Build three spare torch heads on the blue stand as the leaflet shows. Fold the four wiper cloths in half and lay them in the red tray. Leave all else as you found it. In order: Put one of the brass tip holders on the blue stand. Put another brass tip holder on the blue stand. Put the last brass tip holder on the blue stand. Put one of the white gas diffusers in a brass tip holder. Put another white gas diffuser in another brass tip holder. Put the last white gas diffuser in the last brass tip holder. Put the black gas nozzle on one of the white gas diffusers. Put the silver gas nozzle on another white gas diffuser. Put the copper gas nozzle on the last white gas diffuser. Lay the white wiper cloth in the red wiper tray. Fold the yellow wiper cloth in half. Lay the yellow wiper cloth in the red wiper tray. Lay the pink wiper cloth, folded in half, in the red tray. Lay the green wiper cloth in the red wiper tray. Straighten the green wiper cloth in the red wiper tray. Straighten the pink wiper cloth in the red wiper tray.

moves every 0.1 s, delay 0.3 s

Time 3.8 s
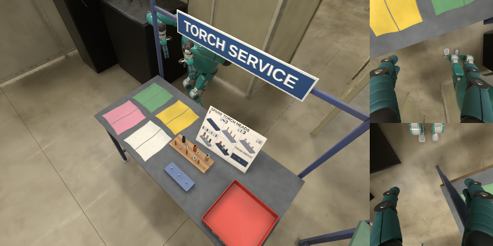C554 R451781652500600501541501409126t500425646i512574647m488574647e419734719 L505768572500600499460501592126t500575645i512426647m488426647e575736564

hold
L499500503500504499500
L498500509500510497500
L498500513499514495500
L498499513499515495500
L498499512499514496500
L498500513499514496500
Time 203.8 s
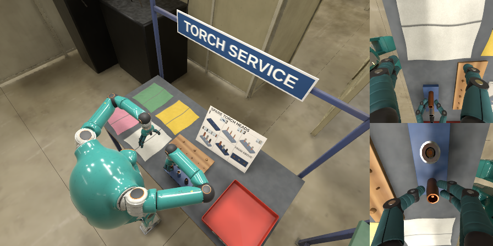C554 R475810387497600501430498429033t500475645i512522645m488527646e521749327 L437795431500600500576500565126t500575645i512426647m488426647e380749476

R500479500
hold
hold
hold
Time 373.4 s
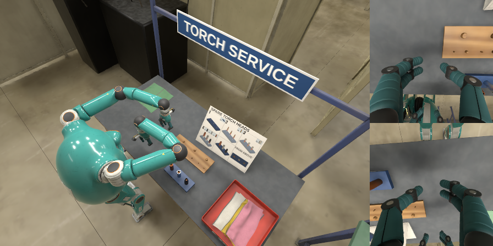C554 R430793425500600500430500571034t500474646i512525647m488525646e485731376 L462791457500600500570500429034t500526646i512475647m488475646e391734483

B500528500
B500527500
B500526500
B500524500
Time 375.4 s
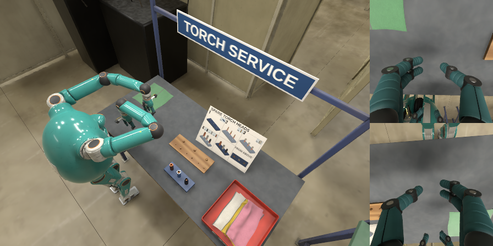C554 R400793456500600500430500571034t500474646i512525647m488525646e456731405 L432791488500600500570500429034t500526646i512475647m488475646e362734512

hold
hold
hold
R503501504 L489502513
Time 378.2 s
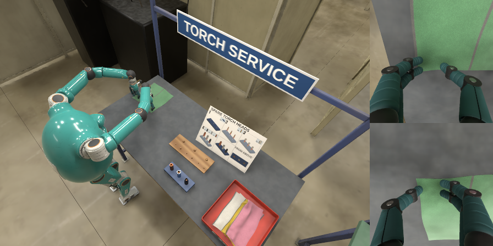C554 R424825523500600500430500571034t500474646i512525647m488525646e424755449 L392823557500600500571500429034t500526646i512475647m488475646e320751544

hold
hold
R499501499 L499502498
R497501498 L497501496
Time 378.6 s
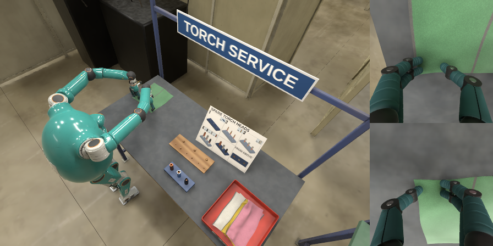C554 R424826523500600500429500570034t500474646i512525646m488525646e423756449 L392824557500600501571500429034t500527646i512475647m488475646e320751544

R495501495 L495501494
R493501493 L493501493
R491501491 L490501491t500499500m500499501
R490501490m500500501e511496492 L489501490
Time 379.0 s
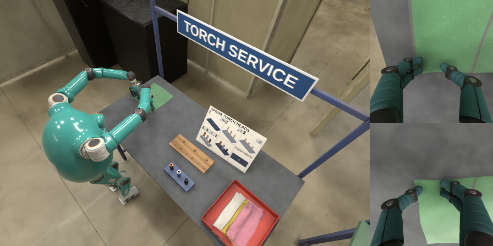C554 R423826522500600500429500570034t500474645i512525646m488525646e425756448 L391824556500600501571501429034t500526646i512475646m488475646e319751544

R488501488i500501501 L488501488i500499500
R488501488 L487501488
R491501491t500499500 L491501492
Lt500501500
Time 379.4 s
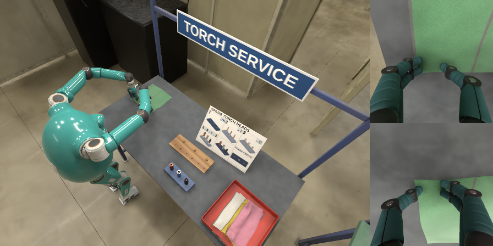C554 R419826518500600501429500570034t500474645i512525646m488525647e430754445 L387824552500600501571501429033t500526646i512475647m488475647e315750545

L499501499m500499500
L499501499
L498501498
R495501495m500501500 L495501495
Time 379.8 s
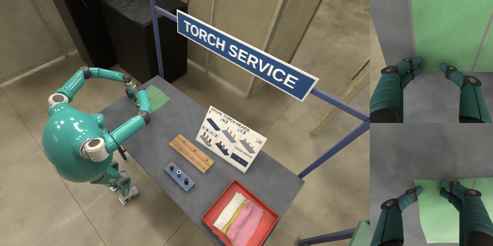C554 R417826516500600501429499570034t500474645i512525647m488525647e431754444 L385824550500600501571501429034t500526645i512475646m488475647e313750546

R491501491 L491501491
R487501487t500501500 L487501487
R485501485i500501500 L485501485
R484501484 L484501484e488494502
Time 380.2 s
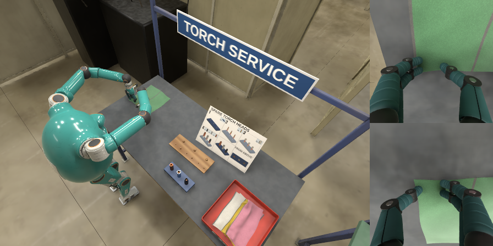C554 R416826515500600501429499570034t500474645i512525647m488525647e432754443 L384824549500600501571501429034t500526645i512475646m488475647e312750546

R483501484m500500499 L484501484i500500501
R483501483 L483501484m500498501
R484501483t500499500 L483501484
R484501483 L483501483m500499500
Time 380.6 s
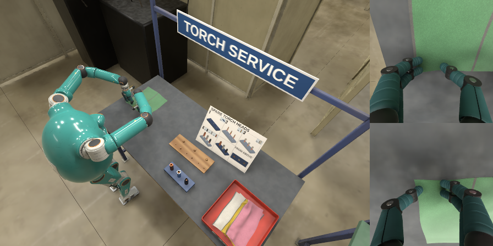C554 R409826508500600501429499570034t500474645i512525647m488525647e436754439 L377824542500600501571501429034t500526645i512475646m488475647e305747547

R484501484m500500501 L483501483
R483501484500500500500e503497497 L484501483i500499500
R484501484 L485501484
R490501490 L490501490
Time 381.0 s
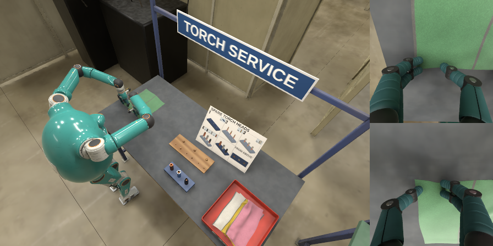C554 R402826501500600500429499570034t500474645i512525647m488525646e439754436 L370824535500600501571501429034t500526645i512475647m488474647e299746548

hold
hold
L500501500m500501500
R499501499t500500501i500499500 L499501499
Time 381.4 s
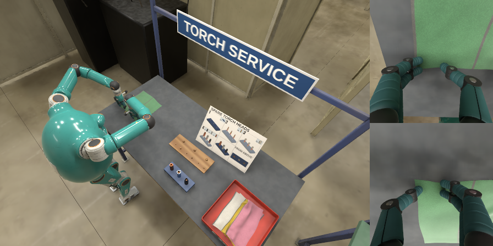C554 R398826497500600501429499571034t500474645i512525647m488525647e439753435 L365825531500600501571501429034t500526645i512475647m488474647e296746548

R496501496i500499500 L496501496
R492501492i500499500m500501500 L492501491
R488501488i500501500 L488501487i500498500
R485501486t500499500i500501500 L485501485
R484502485 L484501485
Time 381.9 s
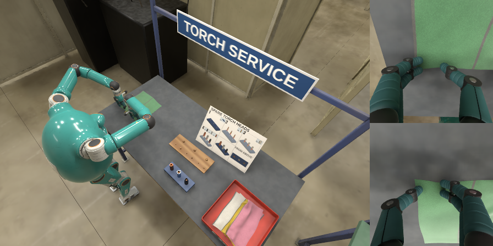C554 R397826496500600501429499570034t500474646i512525647m488525647e440753435 L365825530500600501571501429034t500526645i512475647m488475647e296746548

R483502484 L484501484
R483501483 L484501483
R483501483 L483501484m500499500
R485502485 L485501485
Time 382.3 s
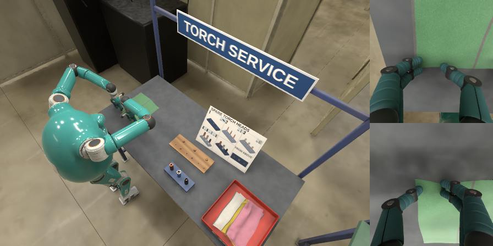C554 R391826490500600501429499570034t500474646i512525647m488525647e440754434 L358825523500600501571501429034t500526645i512474646m488475646e291745548

R488502488 L488501487
R491502491 L491501491i500500501
R493502493t500498500 L493501494
Lm500500501
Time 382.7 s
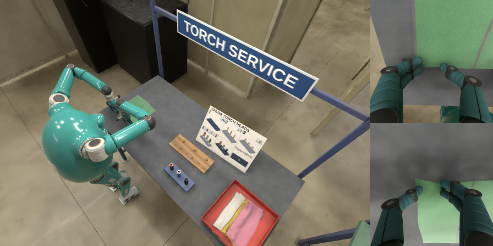C554 R385826484500600501429499570034t500474646i512525647m488525647e440754434 L352825517500600501571501429034t500526645i512474646m488475646e288745547

hold
hold
R499501499
R499499499 L500498499
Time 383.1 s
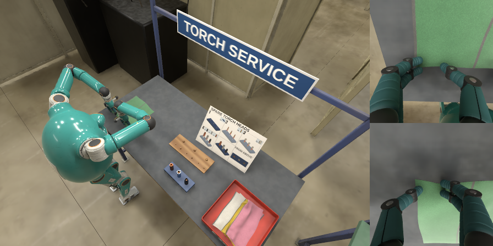C554 R382826481500600501429499570034t500474645i512525647m488525646e440755434 L350825515500600501571501429034t500526645i512475647m488475646e286745547

R500494500 L500494500i500499500e501493500
R501489501 L503488503
R501485502500501500500t500501500 L507484507m500500499
R500485502t500497500i500504500m500504500e499487502 L513483512t500504500i500496500m500496499
R500486503 L521484518
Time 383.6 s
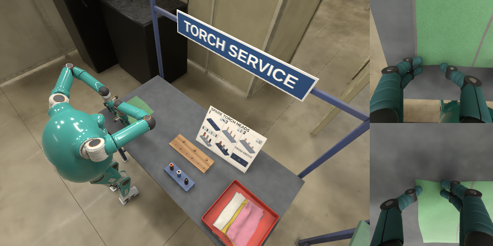C554 R382824481499600500429499570036t500473645i512525647m488525647e440754434 L350822515500600501571501429034t500526645i512475647m488475647e287743547

R499488505i500503500 L528488522
R499491507 L533491525
R497493510 L537493525500501500500
R495495513 L541495523
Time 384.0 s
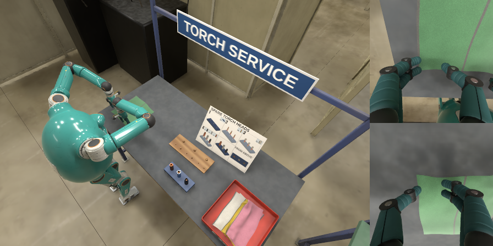C554 R382818482500600500430499571041t500470645i512528647m488528647e440749435 L357816521500600501571501429041t500529646i512472647m488472646e289740547

R493497515 L543499520
R491500517 L543501517
R490502519500501500500 L542502512e538504493
R489503520 L542504508e539504491
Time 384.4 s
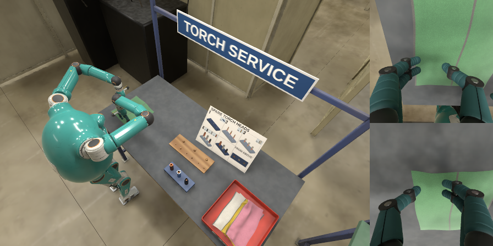C554 R380815487500600500430500571042t500470645i512529647m488529647e438748438 L374813531499600500570500429042t500530646i512471647m488471646e300741548

R488504520 L539505505
R488506519 L534508501
R489505516 L529507498
R491506512 L522508496
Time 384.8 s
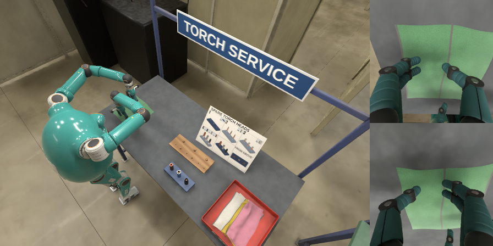C554 R375817496500600500430500572042t500470645i512529647m488529647e430749445 L394814536499600500570500429042t500530646i512471647m488471646e322745543

R494505508 L514506496
R497503503 L505503498500501500500
L501501500
hold
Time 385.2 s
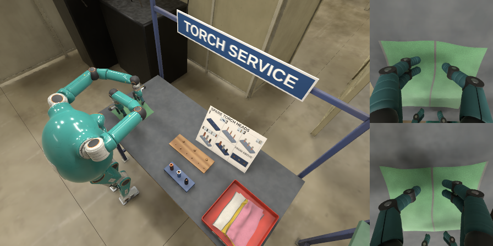C554 R371819502500600500430500572042t500470645i512529647m488529647e425750449 L404817535499600500570501429042t500530646i512471647m488471646e330747540

hold
R500508500 L500508499
R499515501 L501514499
R499516501 L501515499
R499512501 L501511499
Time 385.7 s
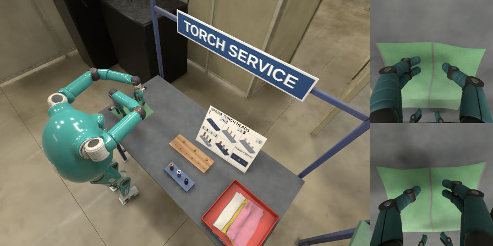C554 R371819502500600500430500572042t500470645i512529647m488529647e424751450 L405817535499600500570501428042t500530646i512471647m488471646e332748539

R500509500 L500509499
R500507500 L500507500
L500504500
hold
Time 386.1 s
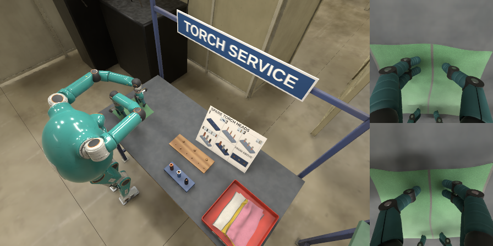C554 R370826502500600500430500572042t500470645i512529647m488529647e423755450 L405823535499600500570501428042t500530646i512471647m488471646e333751538

hold
Rt500503500i500498500m500498500 Lt500498500i500502500m500501500
Rt500509498i500493499m500493499 Lt500493498i500505499m500505499
Rt500515496i500489497m500489497 Lt500498500i500502500m500501500
Rt500516495i500488497m500488497 Lt500493498i500506499m500505499
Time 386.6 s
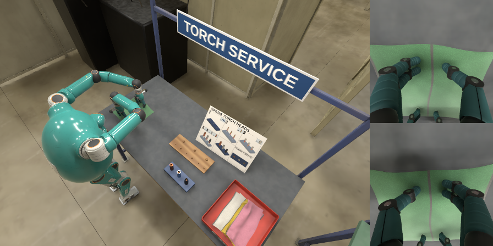C554 R371826502500600500430500572042t500470645i512529646m488529647e423755450 L405824535499600500570501428042t500530646i512471647m488471646e333752538

Rt500509498i500491498 Lt500500501i500501500m500500501
Rt500490503i500507502m500507502 Lt500496500i500504500m500503500
Ri500509503 Lt500504501i500502501m500499501
hold
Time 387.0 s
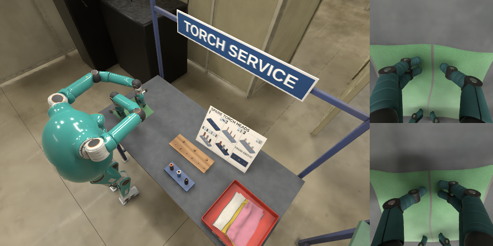C554 R370827502500600500430500572016t500485641i512518644m488517644e423756450 L405824535499600501570501428034t500524644i512472646m488475646e333752538

Rt500494502i500507502m500506502 Li500503500
hold
R500500500i500507502m500504502 L500500500500500500500i500504500
Ri500506501m500504501 Li500504500
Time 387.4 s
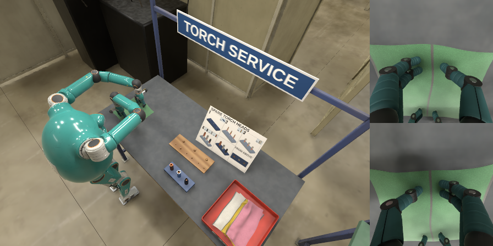C554 R371827502500600500430500572033t500473645i512523646m488524646e423755450 L405824535499600501570501428037t500527645i512471647m488474647e333752538

Ri500506501 Li500504500
Rt500498500
Rm500503500
hold
hold
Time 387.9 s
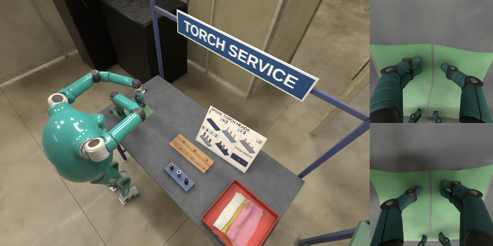C554 R371826502500600500430499572037t500473646i512527647m488527647e423755450 L405824535499600501570501428036t500528645i512474647m488474647e333751538

R500502501i500503500 L500502500i500499500
R500503501t500502500i500498500m500498500 L501503500499500499500t500497500i500501500m500502500
Rt500506499i500496499m500496499 Li500503499m500503499
Rt500513496i500491498m500491498 Lt500498500i500501500m500502500
Rt500519493i500486496m500486496 Lt500498499i500503499m500503499
Rt500513495i500487497m500488497 Lt500500501i500500501m500502500
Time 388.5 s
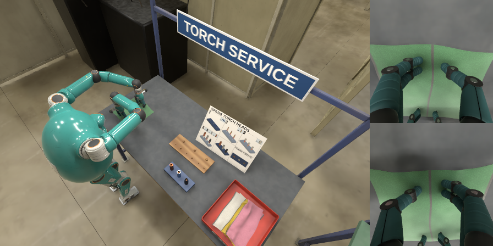C554 R370826503500600501430499572038t500472646i512527646m488527647e423755450 L405824535500600500570500428035t500526645i512475647m488474647e333752538

Rt500509498i500489498m500491498 Lt500494499i500504499m500505499
Rt500488505i500506503m500505503 Lt500487496i500510497m500510497
Rt500487506 Lt500481493i500516496m500515496
Rm500508503 Lt500487495i500513497m500511497
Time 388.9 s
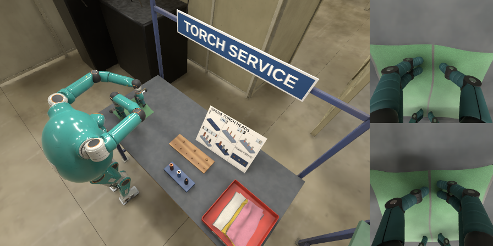C554 R370827503500600500430499572010t500489640i512516644m488516644e423756450 L405824535500600500570500429032t500524645i512476646m488475646e333752538

Rt500493503i500508503m500507503 Lt500510504i500495503m500495503
Rt500492502i500507502m500507502
Rt500492502i500507502 Li500491503
Rt500493502 Li500492502m500494502
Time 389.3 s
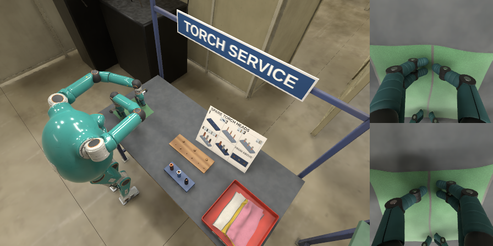C554 R370827503500600501430499572018t500483644i512518645m488518645e423755450 L405825535500600500570500428003t500508640i512488643m488487643e333752538

R500500501t500494501m500505501 L500500501i500492502m500495501
Lm500494501
Rt500497501 Lt500502500i500494501
Rt500502500i500503501m500502501 Lt500501500i500494501m500496501
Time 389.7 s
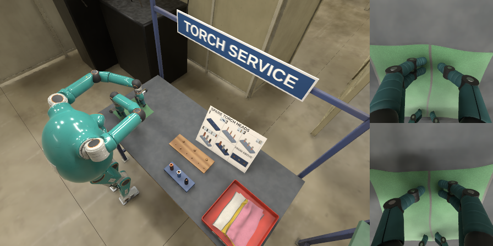C554 R371826503500600501430499572026t500478645i512522647m488522647e423755450 L406824534500600500570500428023t500521645i512482646m488481646e333752538

Rt500503500 Lt500499500
Rt500503499 Lt500499500
Ri500502501m500500501
R500501500m500501500 Lt500501500m500498500
